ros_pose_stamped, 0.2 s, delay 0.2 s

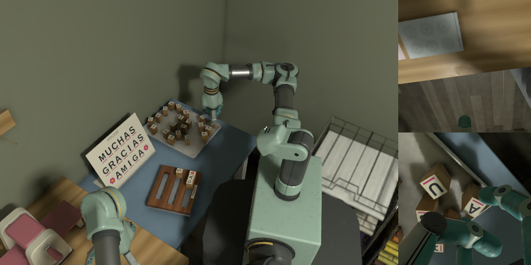R 330 -519 55, 0 0 -100, -99 11 0, 35, tips 0 27 106, 22 13 147, -21 12 146. L 412 225 248, 0 0 -100, 0 -100 0, 142, tips 0 82 147, 71 -41 147, -71 -41 147. Base. Camera 119 580 1161, 16 -66 -73, -97 -23 0
right_pose: {position: {x: 0.3302, y: -0.5187, z: 0.0545}, orientation: {x: 0.668, y: -0.744, z: -0.002, w: 0.000}}
right_gripper: {position: 0.0353}
right_thumb: {thumb_x: 0.0000, thumb_y: 0.0270, thumb_z: 0.1059}
right_index: {index_x: 0.0219, index_y: 0.0127, index_z: 0.1467}
right_middle: {middle_x: -0.0214, middle_y: 0.0122, middle_z: 0.1465}
left_pose: {position: {x: 0.4116, y: 0.2254, z: 0.2482}, orientation: {x: -1.000, y: 0.000, z: 0.001, w: 0.001}}
left_gripper: {position: 0.1421}
left_thumb: {thumb_x: 0.0000, thumb_y: 0.0820, thumb_z: 0.1466}
left_index: {index_x: 0.0711, index_y: -0.0410, index_z: 0.1465}
left_middle: {middle_x: -0.0711, middle_y: -0.0410, middle_z: 0.1465}
base: {forward: 0.0000, left: 0.0000, turn_left: 0.000}

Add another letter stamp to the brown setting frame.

right_pose: {position: {x: 0.3299, y: -0.5188, z: 0.0469}, orientation: {x: 0.669, y: -0.743, z: -0.002, w: 0.000}}
right_thumb: {thumb_x: 0.0000, thumb_y: 0.0270, thumb_z: 0.1055}
right_index: {index_x: 0.0224, index_y: 0.0124, index_z: 0.1468}
right_middle: {middle_x: -0.0213, middle_y: 0.0122, middle_z: 0.1465}
left_pose: {position: {x: 0.4113, y: 0.2255, z: 0.2482}, orientation: {x: -1.000, y: 0.000, z: 0.000, w: 0.001}}
base: {forward: 0.0000, left: 0.0001, turn_left: 0.000}
